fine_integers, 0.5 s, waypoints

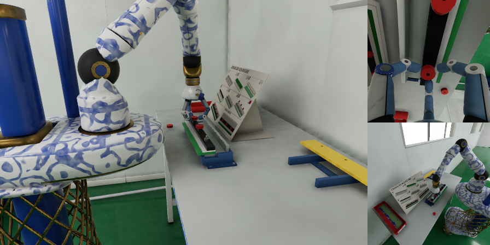R 384 278 76, 0 0 -100, -93 36 0, 36, tips 0 -26 133, 22 13 133, -23 14 133. Base. Camera 165 -772 406, 16 94 -30, 98 -18 -4
38370,27759,7648,-17754,25908,-49,3636,0,-2581,13294,2236,1338,13270,-2291,1366,13262,0,0,0

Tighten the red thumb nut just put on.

38385,27793,7640,-29174,11642,8,2659,0,-2081,13294,1822,1021,13270,-1871,1046,13261,0,-2,0
